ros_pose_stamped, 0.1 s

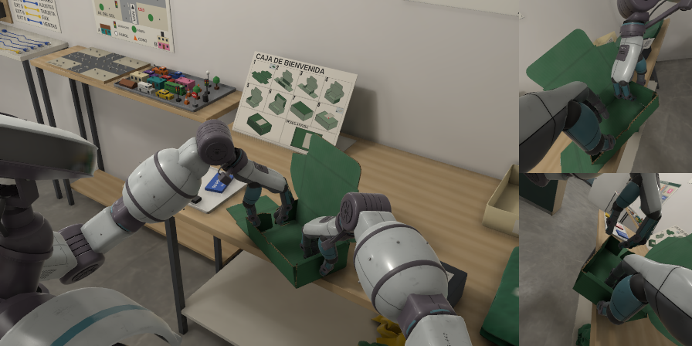R 767 -108 37, 5 -2 -100, 34 94 0, 19, tips 25 42 151, 29 82 154, 5 81 153. L 765 48 112, 1 0 -100, -77 63 -1, 37, tips 21 -29 153, 30 -87 155, 6 -87 155. Base. Camera -97 -578 898, 68 51 -52, 60 -80 -1
right_pose: {position: {x: 0.7674, y: -0.1079, z: 0.0367}, orientation: {x: 0.175, y: 0.984, z: -0.004, w: 0.026}}
right_gripper: {position: 0.0189}
right_thumb: {thumb_x: 0.0250, thumb_y: 0.0423, thumb_z: 0.1510}
right_index: {index_x: 0.0294, index_y: 0.0821, index_z: 0.1541}
right_middle: {middle_x: 0.0051, middle_y: 0.0811, middle_z: 0.1529}
left_pose: {position: {x: 0.7654, y: 0.0480, z: 0.1116}, orientation: {x: -0.429, y: 0.903, z: -0.004, w: 0.004}}
left_gripper: {position: 0.0375}
left_thumb: {thumb_x: 0.0209, thumb_y: -0.0292, thumb_z: 0.1533}
left_index: {index_x: 0.0297, index_y: -0.0869, index_z: 0.1548}
left_middle: {middle_x: 0.0057, middle_y: -0.0872, middle_z: 0.1546}
base: {forward: 0.0000, left: 0.0000, turn_left: 0.000}

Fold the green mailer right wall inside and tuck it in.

right_pose: {position: {x: 0.7728, y: -0.1103, z: 0.0337}, orientation: {x: 0.125, y: 0.992, z: -0.006, w: 0.023}}
right_gripper: {position: 0.0038}
right_thumb: {thumb_x: 0.0208, thumb_y: 0.0594, thumb_z: 0.1441}
right_index: {index_x: 0.0296, index_y: 0.0698, index_z: 0.1510}
right_middle: {middle_x: 0.0049, middle_y: 0.0773, middle_z: 0.1523}
left_pose: {position: {x: 0.7707, y: 0.0436, z: 0.1120}, orientation: {x: -0.407, y: 0.914, z: -0.001, w: -0.001}}
left_gripper: {position: 0.0474}
left_thumb: {thumb_x: 0.0211, thumb_y: -0.0240, thumb_z: 0.1533}
left_index: {index_x: 0.0297, index_y: -0.0918, index_z: 0.1548}
left_middle: {middle_x: 0.0057, middle_y: -0.0917, middle_z: 0.1546}
